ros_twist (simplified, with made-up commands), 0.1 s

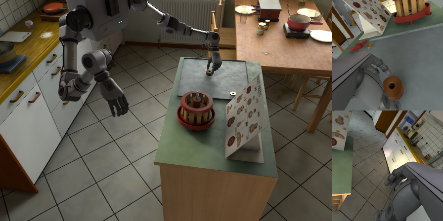R 500 -401 1168, 0 0 -100, 99 -17 0, 60, tips 15 9 125, 24 84 126, 5 84 125, -14 84 121, -36 84 110. L 461 510 833, -15 -21 -97, -83 55 1, 40, tips 15 -8 125, 24 -84 126, 5 -43 74, -11 -40 66, -27 -38 59. Base. Camera 1196 -955 1929, -46 58 -67, 80 60 -3

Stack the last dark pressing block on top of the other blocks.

right_twist: {linear: {x: 0.000, y: 0.000, z: 0.000}, angular: {x: 0.00, y: 0.00, z: 0.00}}
right_gripper: {position: 0.060}
right_thumb: {thumb_x: 0.000, thumb_y: 0.000, thumb_z: 0.000}
right_index: {index_x: 0.000, index_y: 0.000, index_z: 0.000}
right_middle: {middle_x: 0.000, middle_y: 0.000, middle_z: 0.000}
right_ring: {ring_x: 0.000, ring_y: 0.000, ring_z: 0.000}
right_little: {little_x: 0.000, little_y: 0.000, little_z: 0.000}
left_twist: {linear: {x: 0.001, y: 0.006, z: -0.006}, angular: {x: 0.00, y: 0.00, z: 0.00}}
left_gripper: {position: 0.036}
left_thumb: {thumb_x: 0.000, thumb_y: 0.000, thumb_z: 0.000}
left_index: {index_x: -0.001, index_y: 0.011, index_z: 0.000}
left_middle: {middle_x: 0.000, middle_y: 0.000, middle_z: 0.000}
left_ring: {ring_x: 0.000, ring_y: 0.000, ring_z: 0.000}
left_little: {little_x: 0.000, little_y: 0.000, little_z: 0.000}
cmd_vel: {linear: {x: 0.000, y: 0.000}, angular: {z: 0.00}}
